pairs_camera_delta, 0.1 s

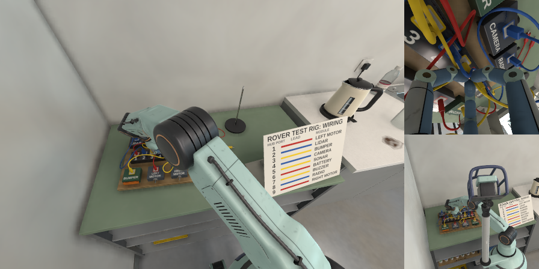R -177 62 788, 34 38 86, 71 -70 3, 5, tips 0 -13 134, 10 1 133, -8 2 133. Base. Camera 1554, 0 -68 -73

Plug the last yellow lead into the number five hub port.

position x=-6 y=+0 z=-1 rotation rx=+0.0 ry=+0.0 rz=-0.1 grip=-5 thumb thumb_x=+0 thumb_y=+0 thumb_z=+2 index index_x=-6 index_y=-2 index_z=-4 middle middle_x=+6 middle_y=-1 middle_z=-4 | base forward=+0 left=+0 turn_left=+0.0
